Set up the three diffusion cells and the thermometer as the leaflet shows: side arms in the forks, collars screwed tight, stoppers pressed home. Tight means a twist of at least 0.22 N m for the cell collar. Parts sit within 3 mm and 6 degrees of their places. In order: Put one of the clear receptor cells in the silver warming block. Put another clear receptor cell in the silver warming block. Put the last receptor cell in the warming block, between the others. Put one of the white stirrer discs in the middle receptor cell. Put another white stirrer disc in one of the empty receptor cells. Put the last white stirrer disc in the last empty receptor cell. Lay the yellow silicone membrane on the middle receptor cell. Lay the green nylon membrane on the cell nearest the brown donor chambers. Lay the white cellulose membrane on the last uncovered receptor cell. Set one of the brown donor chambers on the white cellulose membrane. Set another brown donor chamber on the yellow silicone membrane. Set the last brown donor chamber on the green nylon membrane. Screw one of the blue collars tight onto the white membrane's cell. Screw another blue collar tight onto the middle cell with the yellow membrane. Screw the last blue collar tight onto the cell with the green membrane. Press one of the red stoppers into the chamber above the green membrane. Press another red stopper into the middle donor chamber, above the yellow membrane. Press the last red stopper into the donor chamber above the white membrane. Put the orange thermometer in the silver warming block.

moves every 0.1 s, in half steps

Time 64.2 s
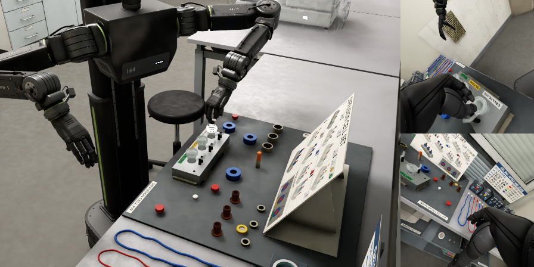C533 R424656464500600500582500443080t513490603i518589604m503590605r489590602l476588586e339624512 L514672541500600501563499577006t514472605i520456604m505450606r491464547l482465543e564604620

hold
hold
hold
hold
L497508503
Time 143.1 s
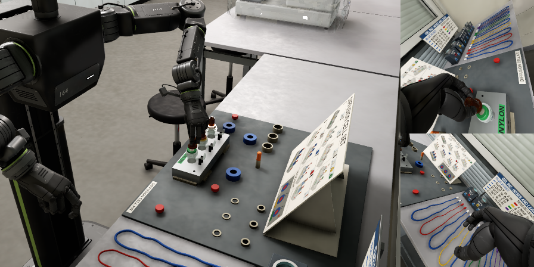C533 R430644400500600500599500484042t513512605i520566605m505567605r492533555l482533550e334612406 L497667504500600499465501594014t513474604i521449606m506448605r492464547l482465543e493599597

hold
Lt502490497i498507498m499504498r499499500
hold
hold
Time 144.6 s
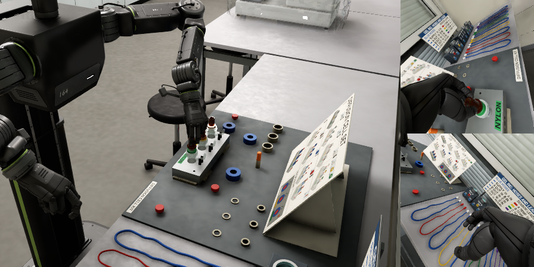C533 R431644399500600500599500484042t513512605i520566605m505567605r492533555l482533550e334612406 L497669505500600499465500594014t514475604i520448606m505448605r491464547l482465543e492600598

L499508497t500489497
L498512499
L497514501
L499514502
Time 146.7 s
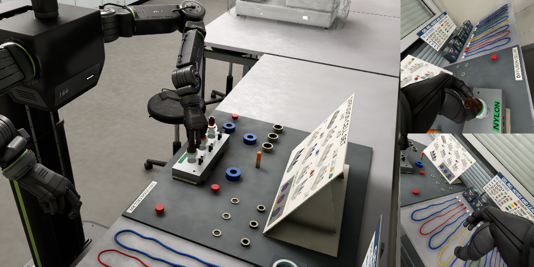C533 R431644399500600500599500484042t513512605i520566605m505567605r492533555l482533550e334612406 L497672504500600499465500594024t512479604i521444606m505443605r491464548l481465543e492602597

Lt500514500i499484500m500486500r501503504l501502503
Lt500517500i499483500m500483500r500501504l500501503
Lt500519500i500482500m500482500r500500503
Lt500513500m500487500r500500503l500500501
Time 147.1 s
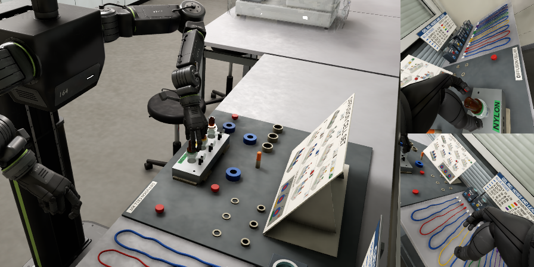C533 R431644399500600500599500484042t513512605i520566605m505567605r492533555l482533550e334612406 L497672504500600499465500594065t512499605i520422606m505423605r491466552l481466547e492602597

Li500493499r500501503l501500501
Ll501500501
L499496504m500499500r500500502l500500501
L503478510i500499500l500500501
L509458522l500500501
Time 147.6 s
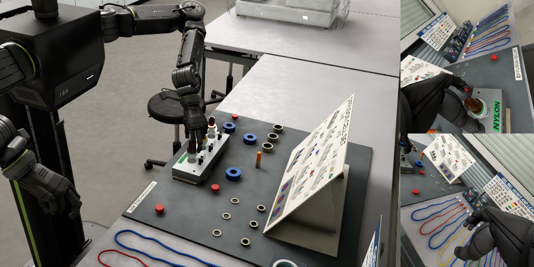C533 R431644399500600500599500484042t513512605i520566605m505567605r492533555l482533550e334612406 L497671505500600499465500594073t512504605i520418605m505418605r492466555l482467548e492601597

L524450551l500500501
L543456581l500500501
L557472608
L564488623
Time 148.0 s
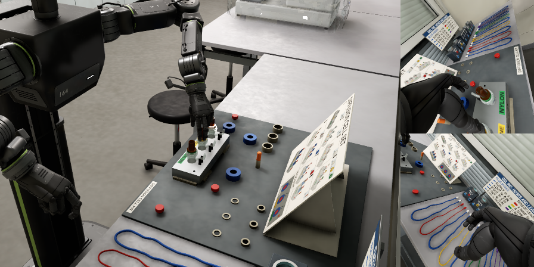C533 R431644399500600500599500484042t513512605i520566605m505567605r492533555l482533550e334612406 L502665514500600500465500594073t512504605i520418605m505418605r492466556l482467549e486597607

L567502628l501500501
L567514628502500501500
L567522628
L567528628
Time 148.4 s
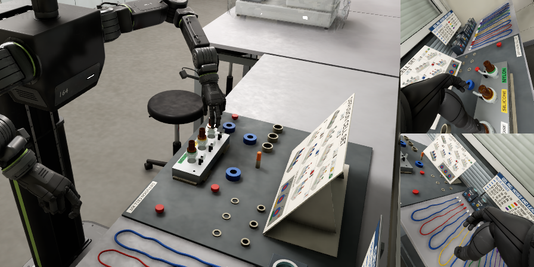C533 R431644400500600500599500484042t513512605i520566605m505567605r492533555l482533550e334612406 L513666533500600499465500594073t512504605i520418605m505418605r492466556l482467550e475599619

L567534628l500501500
L566538625
L564546623
L561552620
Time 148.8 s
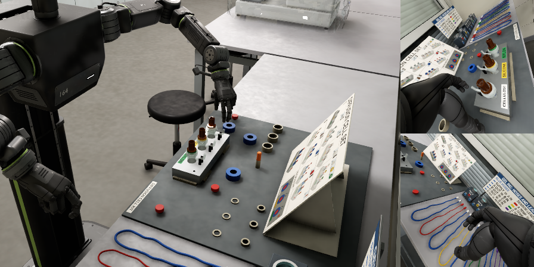C533 R431644400500600500599500484042t513512605i520566605m505567605r492533555l482533550e334612406 L523671552499600500465500594073t512504605i520418605m505418605r492466556l482467550e469601624

L554558604501502498500
L542560583e513508492
L527552554e517504489
L515540531
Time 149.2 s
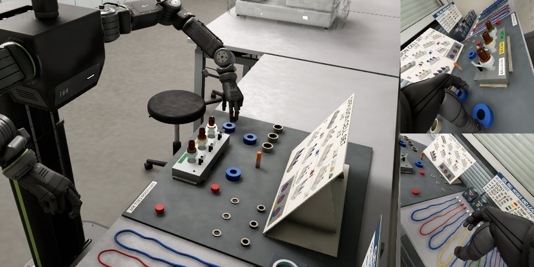C533 R431644400500600500599500484042t513512605i520566605m505567605r492533555l482533550e334612406 L530680566499600499465500594073t512504605i520418605m505418605r492466556l482468550e470602624

hold
L501510504
hold
hold
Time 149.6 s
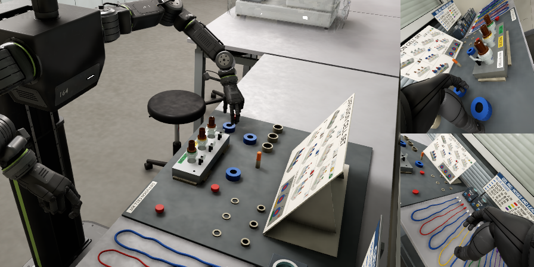C533 R431644400500600500599500484042t513512605i520566605m505567605r492533555l482533550e334612406 L531683567500600500465500594073t512504605i520418605m505418605r492466556l482468550e471602623

hold
L497514501t500496500i500505500m500505500
L499530502
L499544504t500496500i500505500m500505500
L499550504t500496500i500505500m500505500
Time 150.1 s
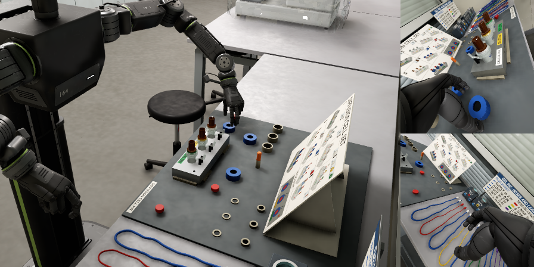C533 R431644400500600500599500484042t513512605i520566605m505567605r492533555l482533550e334612406 L531687568500600500466500594065t512500605i520422605m505423605r492466556l482468550e472603622

L499546504t500496500m500504500
L497538501t500496500i500503500
L497524501
Lt500493500i500504500m500504499r500500498l500499499
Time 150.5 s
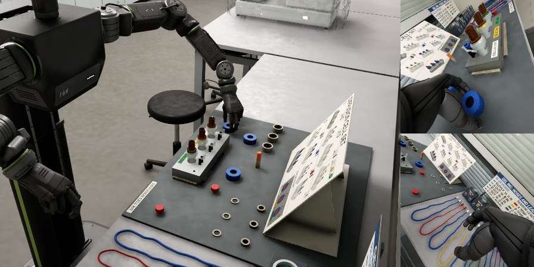C533 R431644400500600500599500484042t513512605i520566605m505567605r492533555l482533550e334612406 L531693568500600500465500594057t512495605i520426605m505426605r492466556l482468550e474605620

Lt500499500i500501500m500501500r500500499l500499500
Lr500500501l500500501
Lr500500501
Li500499500m500499500
Lt500498500i500503500m500503500
Lt500496500i500505500m500505500
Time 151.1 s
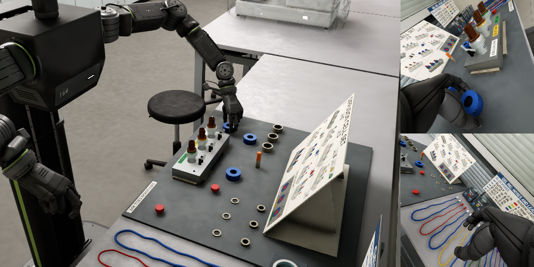C533 R431644400500600500599500484042t513512605i520566605m505567605r492533555l482533550e334612406 L531694568500600500465500594052t512493605i520429605m505429605r492466556l482467550e475605620

hold
Lt500496500i500505500m500505500
Lt500496500i500505500m500505500
Lt500496500i500505500m500505500
Lt500500499i500501500m500501500
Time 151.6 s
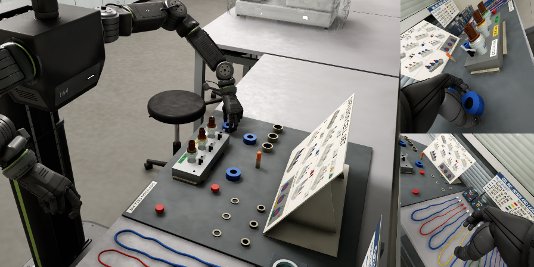C533 R431644400500600500599500484042t513512605i520566605m505567605r492533555l482533550e334612406 L531694568500600500465500594043t512490605i520435605m505435606r492466556l482467550e475605620

Lt501492499i500503500m500503499r500500499l500500499
Lt501483498i499506499m500507498r500500497l501500498
Lt502477496i499510498m500510497
L498496499t501479496l501500498
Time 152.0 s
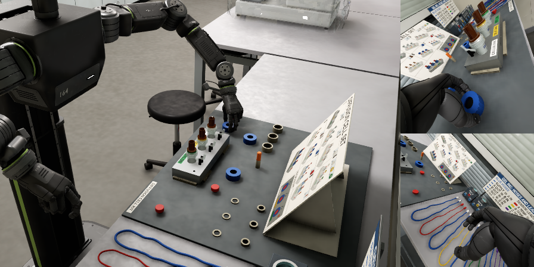C533 R431644400500600500599500484042t513512605i520566605m505567605r492533555l482533550e334612406 L531694568500600500465500594041t513488604i520435605m505435605r492466554l482467549e475605620

L497478497500496500500t501478496i499512498m500512497r500500498l501500498
L494454494500490500500r500500498
L488432485502478501500r500500498l500500498
L481420476502468501500
